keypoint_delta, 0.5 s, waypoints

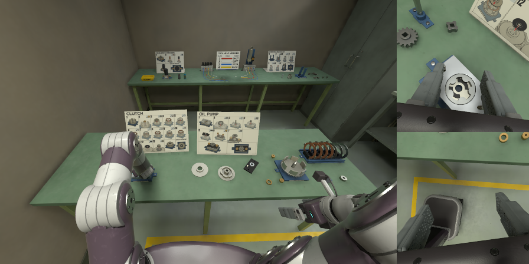R 335 533 212, -17 90 40, 96 5 28, 94. L -350 732 521, -47 68 56, 77 0 64, 55. Base. Camera 1667, 0 66 75, 100 0 0

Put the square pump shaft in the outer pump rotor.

R499499499500501501500501501 L426460512540523482539523512 B500500500
